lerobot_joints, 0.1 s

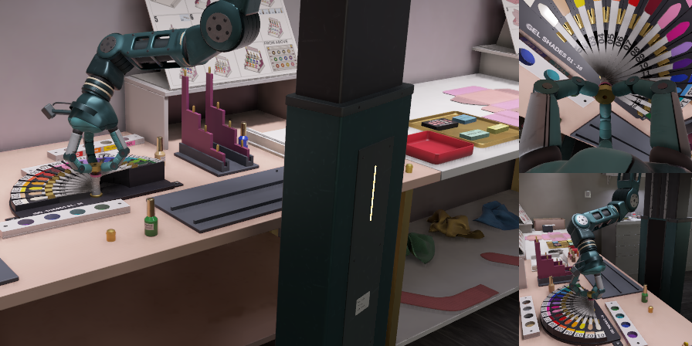R joints -13 5 75 41 -75 92, 383 143 61, 0 0 -100, 3 -100 0, 22, tips 0 -19 135, 17 10 135, -17 10 135. Torso joints 835. Base. Camera -741 1040 564, 58 -74 -33, -78 -63 4
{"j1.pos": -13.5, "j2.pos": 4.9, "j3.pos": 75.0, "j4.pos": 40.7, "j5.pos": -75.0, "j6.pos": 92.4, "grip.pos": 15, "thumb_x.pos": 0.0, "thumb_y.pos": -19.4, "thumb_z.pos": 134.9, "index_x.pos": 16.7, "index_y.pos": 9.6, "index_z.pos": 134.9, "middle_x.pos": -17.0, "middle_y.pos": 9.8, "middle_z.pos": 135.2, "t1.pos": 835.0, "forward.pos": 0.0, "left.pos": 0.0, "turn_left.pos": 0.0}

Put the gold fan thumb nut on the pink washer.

{"j1.pos": -16.7, "j2.pos": -0.4, "j3.pos": 81.1, "j4.pos": 34.8, "j5.pos": -57.1, "j6.pos": 118.0, "grip.pos": 5, "thumb_x.pos": 0.0, "thumb_y.pos": -11.5, "thumb_z.pos": 129.9, "index_x.pos": 8.6, "index_y.pos": -0.4, "index_z.pos": 128.8, "middle_x.pos": -8.9, "middle_y.pos": 0.8, "middle_z.pos": 129.1, "t1.pos": 835.0, "forward.pos": 0.0, "left.pos": 0.0, "turn_left.pos": 0.0}
